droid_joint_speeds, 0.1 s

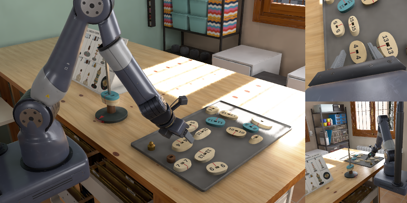R joints 39 39 111 91 27 -128, 472 -203 49, 64 6 -77, 10 -100 0, 70. Torso joints 589. Base. Camera -228 -888 647, 58 69 -43, 76 -65 -3

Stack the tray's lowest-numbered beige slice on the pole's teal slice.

[0.00, 0.21, -0.01, 0.40, 0.02, -0.44, 0.36, 0.000, 0.000, 0.000, 0.00]
